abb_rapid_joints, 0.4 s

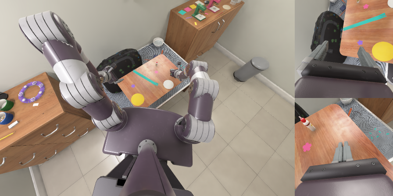R joints 3 72 28 61 144 34 15, 645 -148 275, 72 29 -64, 37 -93 0, 5. L joints 36 20 25 134 -52 -42 143, 399 286 477, 66 -17 -73, -64 -64 -42, 94. Torso joints 721. Camera -1 8 1100, 36 5 -93, 14 -99 0
T_ROB_R: MoveAbsJ [3.3,71.9,27.8,60.9,143.8,33.8,14.8], vmax, fine, tool0;
T_ROB_R: g_MoveTo 5.4;
T_ROB_L: MoveAbsJ [35.6,20.0,24.6,133.7,-51.8,-41.9,143.2], vmax, fine, tool0;
T_ROB_L: g_MoveTo 94.0;
Set_torso [720.5];

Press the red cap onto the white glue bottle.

T_ROB_R: MoveAbsJ [2.3,64.3,29.2,66.2,144.0,32.8,15.5], vmax, fine, tool0;
T_ROB_R: g_MoveTo 5.2;
T_ROB_L: MoveAbsJ [35.6,20.0,24.7,133.7,-51.8,-42.0,143.1], vmax, fine, tool0;
